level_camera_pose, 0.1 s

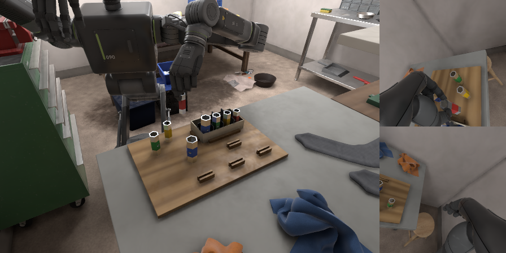R -284 130 556, 0 100 0, 8 0 -100, 96, tips 15 -12 123, 21 106 124, 4 106 125, -13 107 122, -28 104 102. L -28 308 547, -1 100 0, 43 1 90, 7, tips 15 -30 124, 16 -60 125, 7 -44 63, -10 -41 57, -22 -42 51. Camera 467, -1 61 79, 100 2 0
R429532389500600500508500400096t500500500i500500500m500500500r500500500l500500500 L493577387499600500543501590007t500500500i500500500m500500500r500500500l500500500

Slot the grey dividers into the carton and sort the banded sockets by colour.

L506577393500600500547500589000t501489497i501510497m500499500r499499499
